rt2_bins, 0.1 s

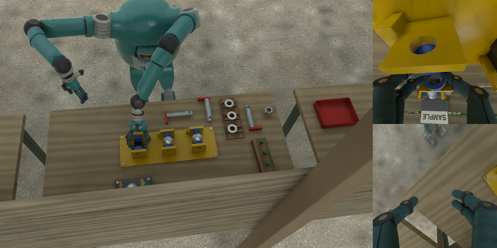R 420 -370 201, -1 -1 -100, 65 76 -1, 66, tips 0 -42 146, 12 41 147, -12 41 147. L 667 -91 74, 61 -9 -79, 17 98 2, 44, tips 0 28 147, 12 -41 146, -12 -27 149. Base. Camera 1388 30 1558, -48 8 -87, 12 99 2

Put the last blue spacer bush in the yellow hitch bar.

0 128 128 128 128 128 128 120 128 128 128 128 128 128 128 128 128 129 128 127 128 128 128 195 128 128 128 128 128 128 128 128 128 128 128 128
